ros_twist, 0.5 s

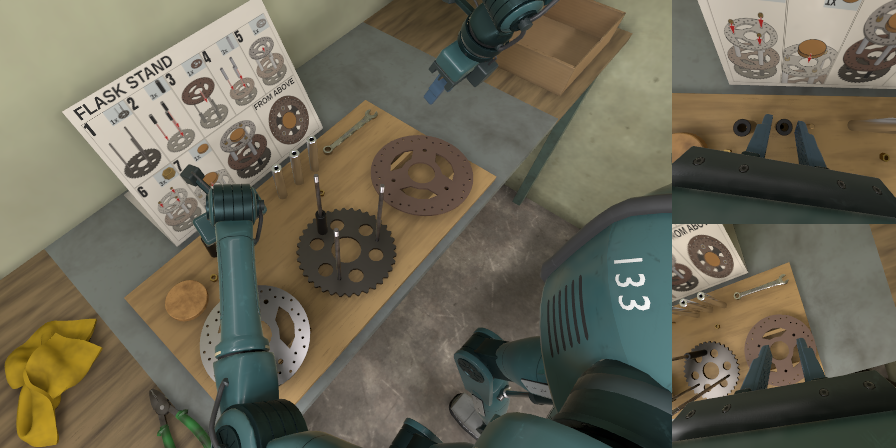R 460 -270 212, 37 -4 -93, -10 -99 0, 36. L 629 120 62, 49 -10 -87, -21 -98 0, 32. Base. Camera 186 280 724, 38 -37 -85, -74 -67 -3

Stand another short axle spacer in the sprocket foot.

right_twist: {linear: {x: 0.000, y: 0.000, z: 0.000}, angular: {x: 0.00, y: 0.00, z: 0.00}}
right_gripper: {position: 0.036}
left_twist: {linear: {x: -0.001, y: 0.001, z: -0.001}, angular: {x: 0.01, y: 0.00, z: 0.00}}
left_gripper: {position: 0.000}
cmd_vel: {linear: {x: 0.000, y: 0.000}, angular: {z: 0.000}}
